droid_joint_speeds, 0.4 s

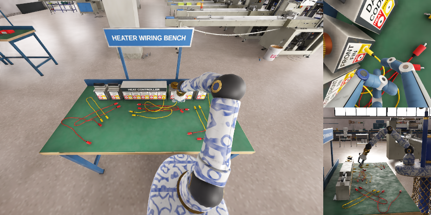R joints 19 40 29 98 -49 25 -141, 663 16 78, 46 -1 -89, -89 -3 -46, 26, tips 0 29 102, 15 9 147, -15 8 146. Torso joints 539. Base. Head 0 49. Camera 18 151 711, 66 0 -75, 0 -100 0

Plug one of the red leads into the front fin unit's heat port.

[0.01, -0.06, 0.00, 0.07, 0.00, -0.02, 0.02, 0.82, 0.000, 0.000, 0.003, 0.000, 0.000, 0.000, 0.000, 0.000, 0.000, 0.000, 0.000, 0.000, 0.000, 0.00, 0.00]
